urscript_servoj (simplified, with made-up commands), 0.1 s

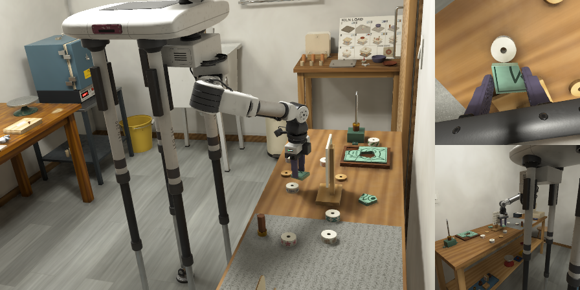R joints 68 103 -109 135 -94 68 -109, 574 -29 85, 0 -1 -100, 9 100 -1, 43. Torso joints 657. Base. Camera 1110 -1451 877, -47 78 -40, 87 48 -10
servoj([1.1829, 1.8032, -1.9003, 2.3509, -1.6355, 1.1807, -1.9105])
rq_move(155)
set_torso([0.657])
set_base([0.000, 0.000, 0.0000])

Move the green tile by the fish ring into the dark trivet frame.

servoj([1.0046, 1.7728, -1.8809, 2.3299, -1.6351, 1.2142, -1.6170])
rq_move(178)
set_base([0.000, 0.000, -0.0001])
